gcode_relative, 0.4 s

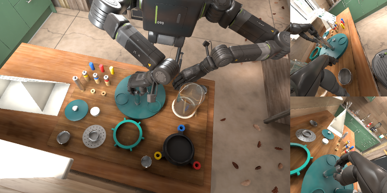R 508 -70 130, -1 0 -100, -12 -99 0, 14, tips 16 33 125, 25 64 126, 6 59 125, -10 43 56, -22 42 51. L 356 147 63, 0 0 -100, -39 92 0, 96, tips 15 12 123, 21 -106 124, 4 -106 125, -13 -107 122, -28 -104 102. Base. Camera 828 25 755, -44 -8 -89, -21 98 1

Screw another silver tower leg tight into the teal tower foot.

T1 G91 G1 X3.5 Y0.3 Z1.2 A-0.2 B-0.3 C8.5 S14.4
T1 M100 (thumb) -7.6 -28.8 11.4
T1 M100 (index) 3.8 19.3 6.5
T1 M100 (middle) 0.8 9.8 5.0
T2 G91 G1 X-0.3 Y0.0 Z0.1
